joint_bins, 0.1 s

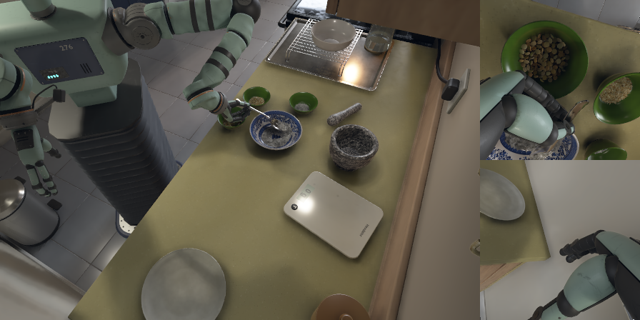R joints 123 40 -93 105 -125 87 -111, 467 19 235, 0 0 -100, 100 0 0, 81, tips 13 -10 103, 18 89 104, 3 90 105. L joints 5 96 -23 135 108 -135 32, 220 505 72, -33 92 -21, -18 16 97, 0, tips 11 -33 104, 15 -42 104, 3 -44 104. Torso joints 289. Camera 919 364 771, -58 9 -81, 21 98 -5

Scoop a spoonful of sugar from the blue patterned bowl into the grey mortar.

128 128 128 128 128 128 128 255 128 128 128 128 128 128 128 128 128 136 124 118 128 128 116 140 0 128 128 128 128 128 128 128 128 128 128
